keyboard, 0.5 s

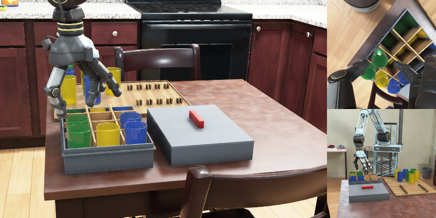R -206 350 1011, 3 100 4, 62 -5 78, 68, tips 0 -47 176, 30 116 164, 0 44 178, -30 115 164. Camera 1247, 1 33 94, 100 -3 0

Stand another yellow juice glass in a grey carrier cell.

> a12 r13 w107 index 0 7 -7 middle 0 -1 0 ring 0 5 -3
